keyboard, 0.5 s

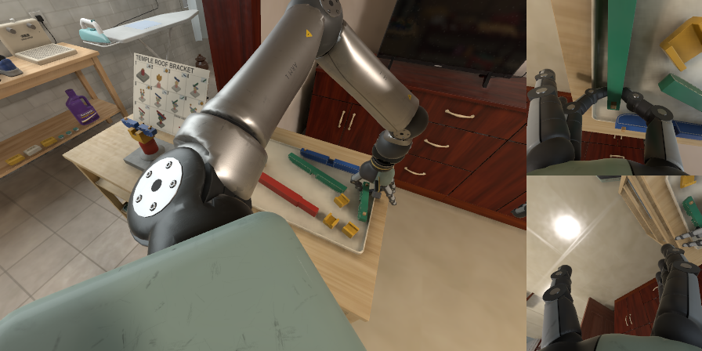R 490 305 136, 0 100 0, -42 0 91, 126, tips 0 -75 145, 23 74 147, 0 74 147, -23 74 147. L 347 566 442, 11 98 15, -92 5 38, 13, tips 0 17 144, 23 -87 141, 0 -14 145, -23 -82 144. Base. Head 65 48. Camera 599, 0 75 67, 100 0 0

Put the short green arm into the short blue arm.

L> a4 r36 w1 x13 thumb 0 1 1 index 0 4 2 ring 0 1 1
